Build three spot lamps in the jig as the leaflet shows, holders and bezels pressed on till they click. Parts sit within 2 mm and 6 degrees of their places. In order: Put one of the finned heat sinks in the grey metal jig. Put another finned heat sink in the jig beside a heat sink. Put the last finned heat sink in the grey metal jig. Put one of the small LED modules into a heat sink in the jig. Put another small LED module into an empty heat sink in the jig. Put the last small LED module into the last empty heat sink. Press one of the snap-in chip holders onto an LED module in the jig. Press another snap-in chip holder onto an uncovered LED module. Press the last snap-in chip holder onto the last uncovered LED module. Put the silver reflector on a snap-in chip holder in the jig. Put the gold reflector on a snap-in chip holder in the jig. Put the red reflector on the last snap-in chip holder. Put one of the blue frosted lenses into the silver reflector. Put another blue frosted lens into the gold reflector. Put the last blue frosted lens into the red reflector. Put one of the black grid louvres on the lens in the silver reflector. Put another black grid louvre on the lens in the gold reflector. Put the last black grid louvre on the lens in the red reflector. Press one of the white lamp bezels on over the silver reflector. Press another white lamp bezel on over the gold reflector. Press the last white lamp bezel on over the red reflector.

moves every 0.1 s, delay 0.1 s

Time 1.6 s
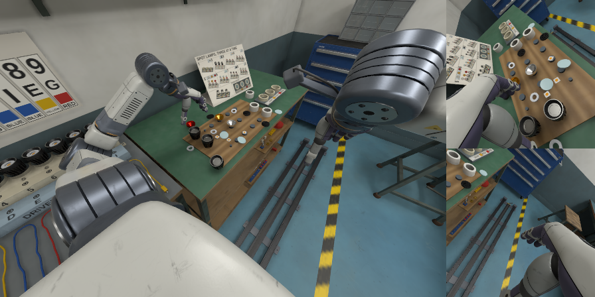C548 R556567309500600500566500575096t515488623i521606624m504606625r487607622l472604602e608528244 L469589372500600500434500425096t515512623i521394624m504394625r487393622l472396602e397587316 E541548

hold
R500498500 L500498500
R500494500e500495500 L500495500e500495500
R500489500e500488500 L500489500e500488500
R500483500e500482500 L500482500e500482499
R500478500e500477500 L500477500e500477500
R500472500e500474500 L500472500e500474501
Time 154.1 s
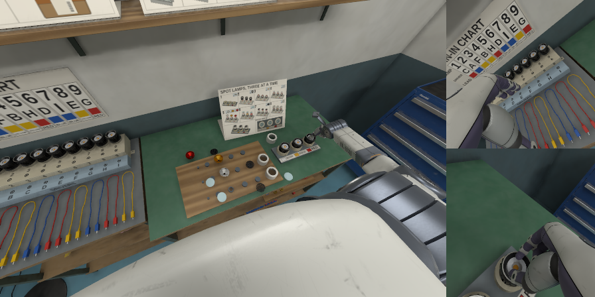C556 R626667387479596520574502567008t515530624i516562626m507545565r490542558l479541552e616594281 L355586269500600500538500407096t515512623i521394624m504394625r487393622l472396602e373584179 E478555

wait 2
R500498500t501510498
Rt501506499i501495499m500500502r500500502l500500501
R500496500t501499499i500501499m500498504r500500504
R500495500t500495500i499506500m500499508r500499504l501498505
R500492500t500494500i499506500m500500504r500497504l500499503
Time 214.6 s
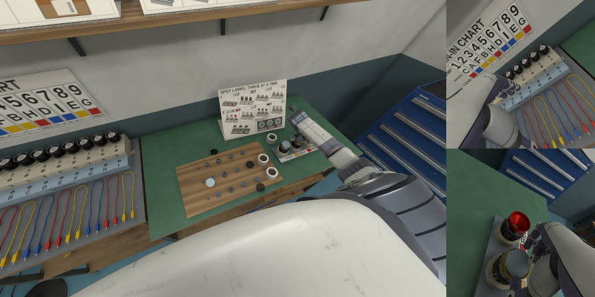C556 R606665378500600506600500509030t516516607i516578608m506543574r490540566l479539560e603603293 L355586269500600500538500407096t515512623i521394624m504394625r487393622l472396602e373584179 E478555

Rt500503499i500495500
Rt500504499
hold
Rt500503499m500500499
Rt500503499i500499499m500500497r500500498l500501498
Rt500499500i500499500m499500500r499500500l500501500
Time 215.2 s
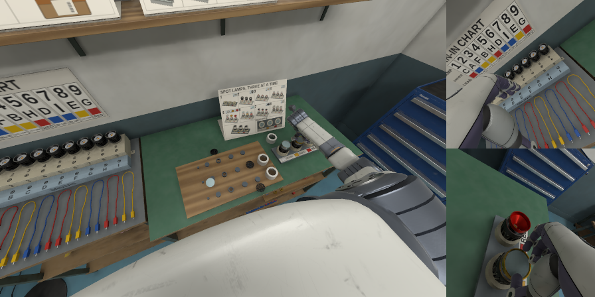C556 R606665378499600506600500509024t516520606i516573608m506543574r490540566l479539560e603603293 L355586269500600500538500407096t515512623i521394624m504394625r487393622l472396602e374584179 E478555

Rt500500501i500501500m500500501l500500501
Ri500501501r500500501
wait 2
R500499500t500496500i499505500
Rt500495500
hold
R500499500
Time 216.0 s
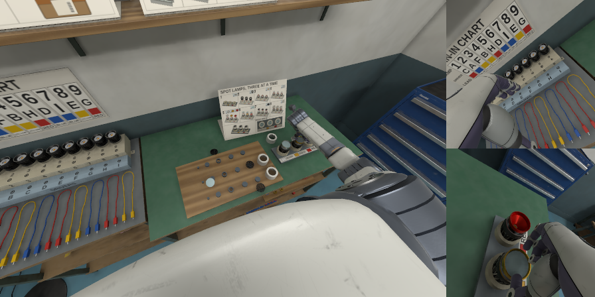C556 R606665378499600506600500509029t516517607i516578608m506543574r490540566l479539560e603603293 L355586269500600500538500407096t515512623i521394624m504394625r487393622l472396602e373584179 E478555

R500496500
R500493500
R500490500
R500489500
R500491500
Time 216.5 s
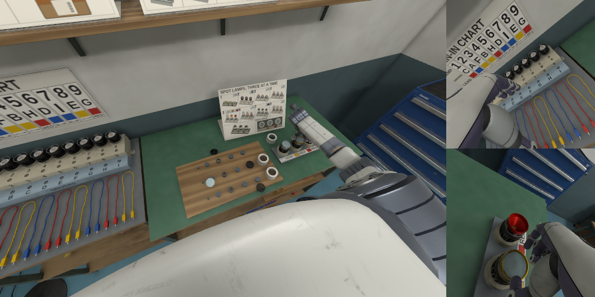C556 R606663378499600506600500509030t516516607i516579608m506543574r490540566l479539560e603603293 L355586269500600500538500407096t515512623i521394624m504394625r487393622l472396602e373584179 E478555

R500496500
hold
hold
R490500496499497499500e503498498
R480499491499492499500
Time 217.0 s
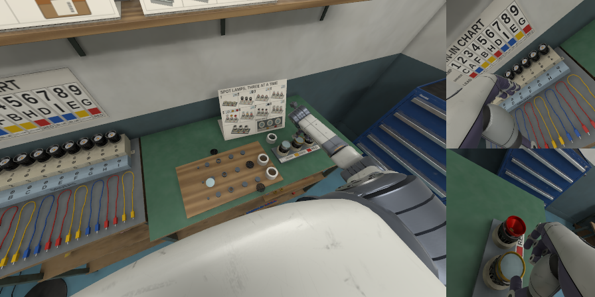C556 R605660377500600505599500510030t516516607i516579608m506543574r490540566l479539560e604602293 L355586269500600500538500407096t515512623i521394624m504394625r487393622l472396602e373584179 E478555

R467499485499487498500
R460499481500483498500
R455500480500480498500
R456500480500479498500
R457500481499478498500e506498493
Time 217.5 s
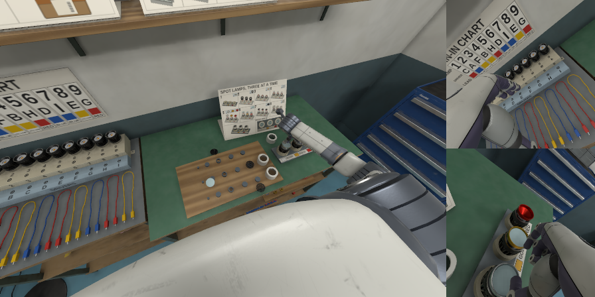C556 R587660369502600505593496537030t516516607i516579608m506543574r490540566l479539560e607602287 L355586269500600500538500407096t515512623i521394624m504394625r487393622l472396602e373584179 E478555

R459500482499478497500e505497495
R460500483499478498500e504497496
R461501482500479498500e502500496
R462502482500479498500e501500497
R463501483500479498500
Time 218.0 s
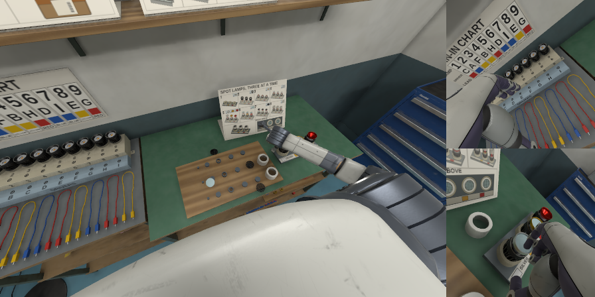C556 R568660360505600506574493567030t516516607i516579608m506543574r490540566l479539560e609602285 L355586269500600500538500407096t515512623i521394624m504394625r487393622l472396602e373584179 E478555

R464501484499479498500
R464502484499478498500
R464503484499478497500
R464503485500478497500
R465503485500479498500
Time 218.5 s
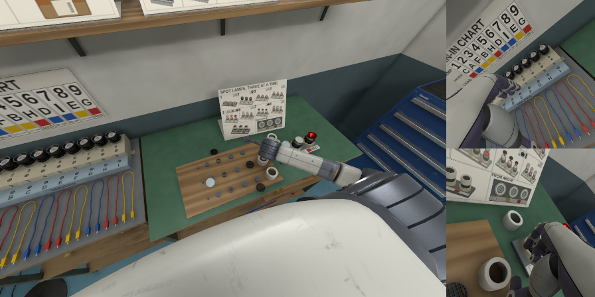C556 R551661353507599507545490589030t516516607i516579608m506543574r490540566l479539560e608603285 L355586269500600500538500407096t515512623i521394624m504394625r487393622l472396602e373584179 E478555

R466503484500479498500
R466504484500479498500e496502503
R465505484500479498500e495503505
R465505485499479498500
R465505484499478498500
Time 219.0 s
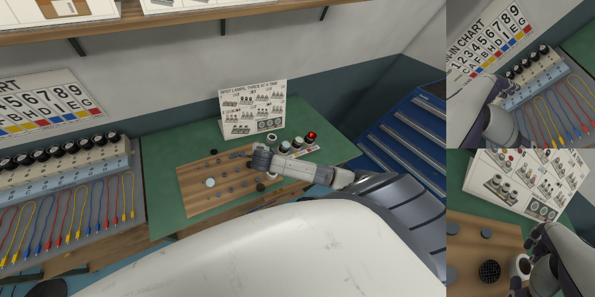C556 R536663346508599510515489598030t516516607i516579608m506543574r490540566l479539560e606604286 L355586269500600500538500407096t515512623i521394624m504394625r487393622l472396602e373584179 E478555

R465505484499478497500
R466505484500479497500
R464506484500479498500
R464507483500479498500
R463507483499478498500
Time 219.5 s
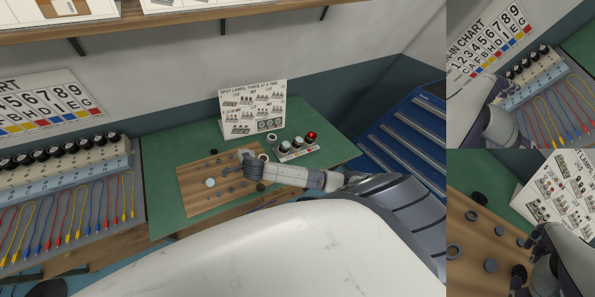C556 R519665339509599512480490597030t516516607i516579608m506543574r490540566l479539560e601608287 L355586269500600500538500407096t515512623i521394624m504394625r487393622l472396602e373584179 E478555

R463508483499479498500e486507508
R462508483499479498500e484507510
R461509482500479498500
R460509482500478498500
R458510481500478497500
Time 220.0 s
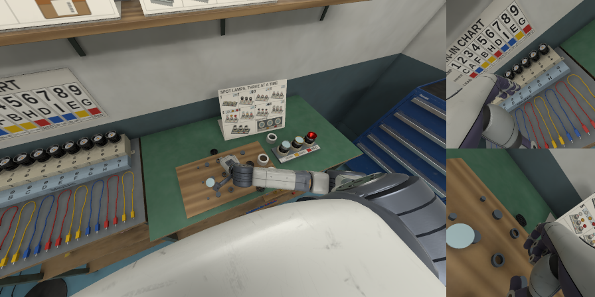C556 R501669330509599515447492584030t516516607i516579608m506543574r490540566l479539560e594612290 L355586269500600500538500407096t515512623i521394624m504394625r487393622l472396602e373584179 E478555

R457510480499479497500
R458510481499481498500
R465508484499485499500e477507509
R474506488500489499500
R486503494
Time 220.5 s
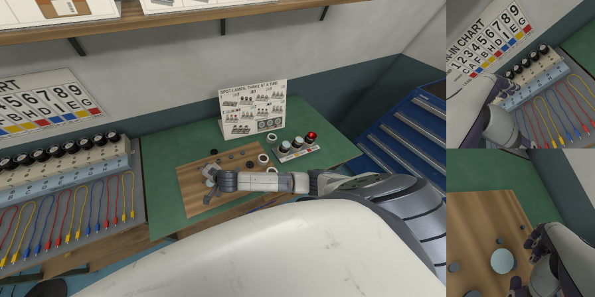C556 R482673322508598516423495564030t516516607i516579608m506543574r490540566l479539560e582618294 L355586269500600500538500407096t515512623i521394624m504394625r487393622l472396602e374584179 E478555

hold
hold
hold
R501508500
R502516501499499501500
R503522502
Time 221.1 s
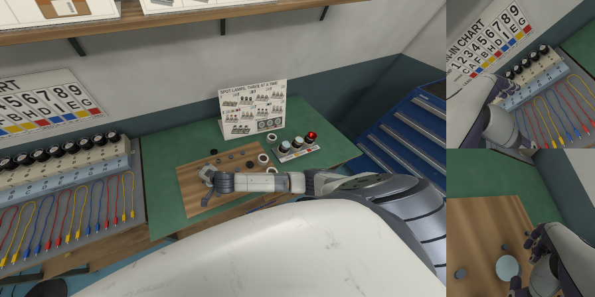C556 R480675321507598517422495562030t516516607i516579608m506543574r490540566l479539560e579619295 L355586269500600500538500407096t515512623i521394624m504394625r487393622l472396602e373584179 E478555

R503521503
R502516502
R501511502
hold
hold
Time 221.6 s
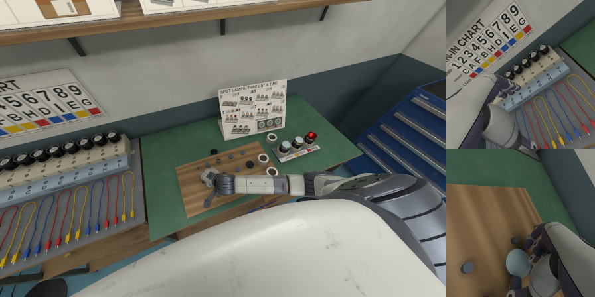C556 R481683321507598516421495561030t516516607i516579608m506543574r490540566l479539560e579620293 L355586269500600500538500407096t515512623i521394624m504394625r487393622l472396602e373584179 E478555

hold
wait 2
Rt501505500i501495500
hold
hold
Rt500500499i500499499
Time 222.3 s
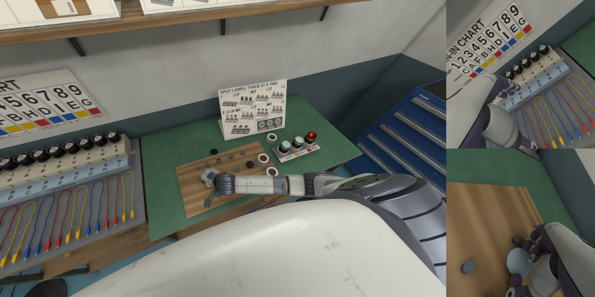C556 R481684322507598516421495561025t517519607i517575608m506543574r490540566l479539560e579620293 L355586269500600500538500407096t515512623i521394624m504394625r487393622l472396602e374584179 E478555

Rt499501499i500497499m500500499r500500499l500500499
Rt499503499i500496499m500500497r500500497l501500497
Rt500503499
Rt501504499i501496499m500500497r500500497l501500497
Rm500500497r500500497
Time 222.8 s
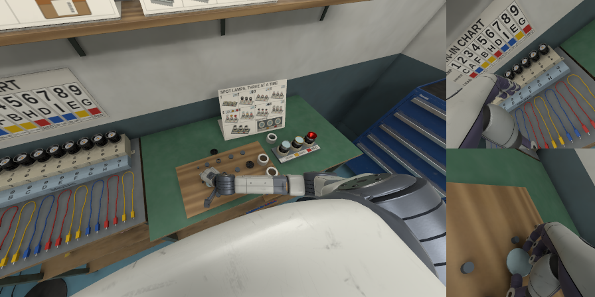C556 R481684322507598516421495561024t516519606i516574608m506543571r490540563l479539557e579620293 L355586269500600500538500407096t515512623i521394624m504394625r487393622l472396602e374584179 E478555

Rm500500497r500500497l500500498
Rt500504499m500500497r500500497l500500498
hold
R500498500i500496499m500500497r500501498l500501498
R500495500
R500492500
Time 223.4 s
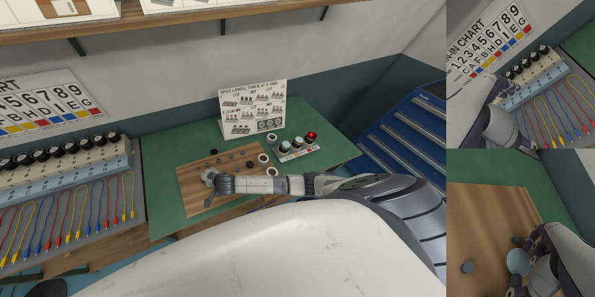C556 R481683322507598516421495561024t517519606i517574608m506544566r490540559l479540554e579620293 L355586269500600500538500407096t515512623i521394624m504394625r487393622l472396602e373584179 E478555

R501490501m500501499r499501499l500501499
R507487503500502500500
R516485507500505501500
R530485513500508501500e525486502
R542486519500511502500e533480501
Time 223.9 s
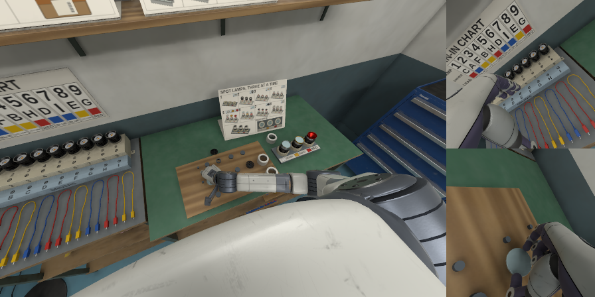C556 R485677323507599516424495564025t517519606i516574608m506544564r490541558l478541552e585617294 L355586269500600500538500407096t515512623i521394624m504394625r487393622l472396602e374584179 E478555

R551487523499513502500
R555487524499515502500
R556487525499516502500
R556486525499517502500
R556487525499518503500e534468496
